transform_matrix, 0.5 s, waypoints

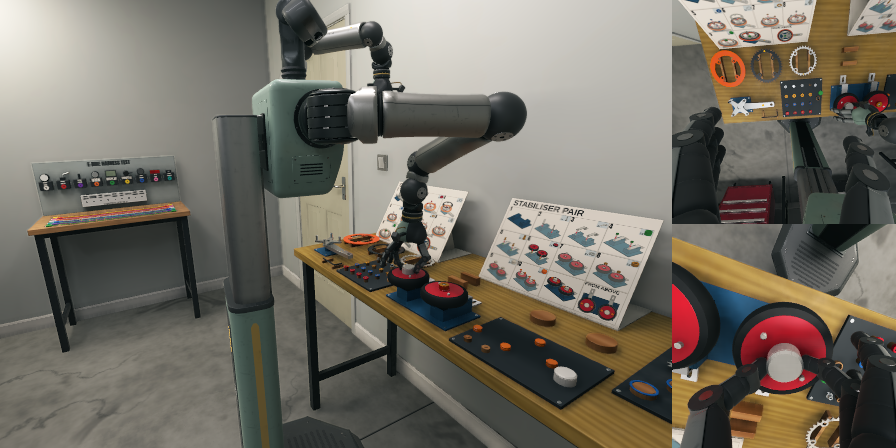R 355 -94 97, -2 4 -100, -52 85 5, 31, tips 0 -24 143, 23 78 145, 0 24 145, -23 77 145. L 431 225 529, 0 0 -100, 0 -100 0, 126, tips 0 76 145, 23 -74 147, 0 -74 147, -23 -74 147. Base. Camera -208 -980 495, 34 91 -24, 93 -36 -3
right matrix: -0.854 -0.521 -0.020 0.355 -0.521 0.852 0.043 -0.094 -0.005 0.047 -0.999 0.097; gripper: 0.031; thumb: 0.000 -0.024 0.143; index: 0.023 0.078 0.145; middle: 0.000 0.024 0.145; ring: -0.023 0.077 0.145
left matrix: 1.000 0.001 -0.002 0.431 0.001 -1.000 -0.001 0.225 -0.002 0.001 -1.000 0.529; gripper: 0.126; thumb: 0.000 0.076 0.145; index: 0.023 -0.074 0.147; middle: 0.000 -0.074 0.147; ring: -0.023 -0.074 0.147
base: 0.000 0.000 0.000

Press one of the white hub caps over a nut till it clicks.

right matrix: -0.853 -0.522 -0.017 0.354 -0.522 0.852 0.044 -0.094 -0.009 0.046 -0.999 0.079; gripper: 0.016; thumb: 0.000 0.009 0.127; middle: 0.000 -0.024 0.116; ring: -0.023 0.078 0.145
left matrix: 1.000 0.001 -0.001 0.430 0.001 -1.000 -0.001 0.225 -0.001 0.001 -1.000 0.529
